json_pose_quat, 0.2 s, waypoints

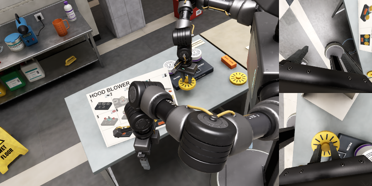R 419 -194 112, 0 0 -100, 94 -34 0, 26. L 480 365 318, 0 0 -100, 0 -100 0, 110. Base. Camera 266 792 1100, 29 -64 -71, -96 -22 -19
{"right": {"position": [0.419, -0.194, 0.112], "rotation": [0.000, -0.819, -0.574, -0.001], "gripper": 0.026}, "left": {"position": [0.480, 0.365, 0.318], "rotation": [0.000, 1.000, 0.000, 0.000], "gripper": 0.110}, "base": [0.000, 0.000, 0.000]}

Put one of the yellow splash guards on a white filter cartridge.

{"right": {"position": [0.444, -0.227, 0.136], "rotation": [-0.002, -0.760, -0.650, 0.003], "gripper": 0.000}}
